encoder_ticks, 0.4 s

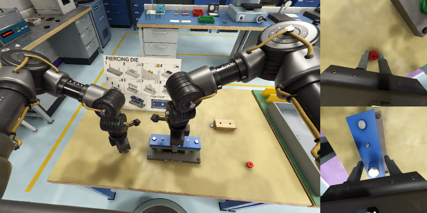R joints 100 2 -110 116 -68 1 112, 395 -36 103, 0 0 -100, 100 0 0, 62. L joints 90 26 -118 124 -66 -15 124, 388 192 20, 0 0 -100, -87 -49 0, 28. Torso joints 785. Base. Camera 128 6 628, 66 5 -75, 8 -100 0
3189,2072,791,3371,1276,2054,3328,62,3068,2344,701,3456,1300,1872,3459,28,785,0,0,2048

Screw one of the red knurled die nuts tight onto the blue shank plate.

3191,2074,793,3373,1275,2056,3329,62,3069,2344,702,3456,1299,1874,3459,0,785,0,0,2048
